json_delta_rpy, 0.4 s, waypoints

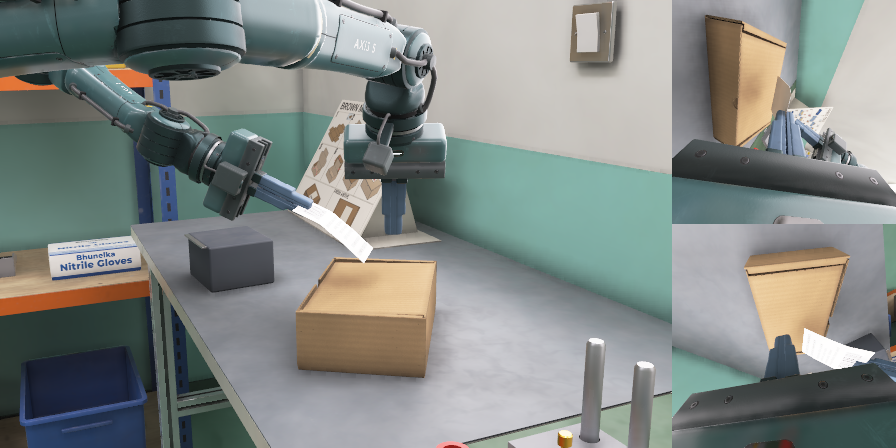R 595 -301 169, 24 28 -93, -77 64 0, 0. L 563 -154 171, 60 -68 -42, 28 -31 91, 0. Base. Camera 39 -926 358, 59 78 -22, 80 -60 -1

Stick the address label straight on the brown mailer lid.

{"right": {"position": {"x": 0.1, "y": 0.1, "z": 0.1}, "rotation": {"roll": -0.1, "pitch": 0.0, "yaw": 0.0}}, "left": {"position": {"x": 0.0, "y": 0.7, "z": -0.7}}, "base": {"forward": 0.0, "left": 0.1, "turn_left": 0.0}}
